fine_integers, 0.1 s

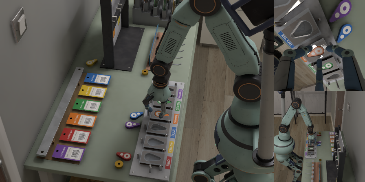R 307 -32 850, 2 0 -100, 52 -86 2, 45, tips 0 -31 147, 26 15 147, -27 16 147. Base. Camera 163 1198 2121, 14 -72 -68, -98 -18 0
30750,-3226,84963,30161,8401,355,4548,0,-3056,14679,2626,1518,14680,-2713,1565,14677,0,0,0

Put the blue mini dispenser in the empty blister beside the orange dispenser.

33489,-2925,85798,29596,10287,225,4539,0,-3067,14677,2659,1543,14679,-2598,1556,14676,-4,3,0
